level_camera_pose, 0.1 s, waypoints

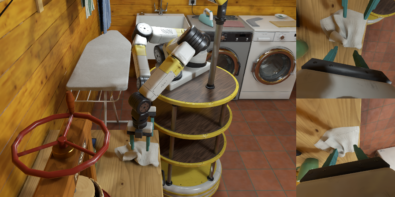R -5 896 1093, 1 86 -51, 100 0 2, 60. L -27 869 962, 0 100 7, 99 0 -13, 60. Camera 986, 1 53 85, 100 -1 0
R499724523501586449600500502060 L493717490500600507599500487060

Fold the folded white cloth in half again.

R502727517501578437600500502060 L490717490501600506592501461064
